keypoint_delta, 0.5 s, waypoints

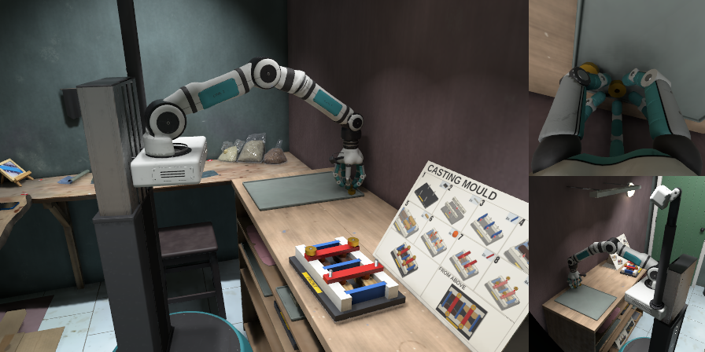R 321 552 1467, 0 100 0, 32 0 95, 39, tips 0 -28 146, 26 -8 147, 16 23 146, -16 22 147, -26 -8 147. Base. Camera 584, -1 33 94, 100 3 0

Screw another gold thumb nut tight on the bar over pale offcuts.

R480506494502500505500499497t500500500i500499500m501500500r500500499l500501500 B500500500
